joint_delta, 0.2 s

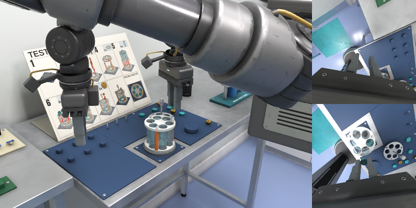R joints 111 -4 -105 111 -67 14 -39, 396 17 122, 0 -1 -100, 90 -44 0, 20. L joints 123 46 -125 121 -70 14 23, 451 331 145, 0 0 -100, 67 -74 0, 29. Torso joints 776. Base. Camera -13 726 492, 51 -76 -42, -83 -56 1

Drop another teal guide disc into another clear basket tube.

R478459489466507479481496 L500500500501500500501500 B500500500
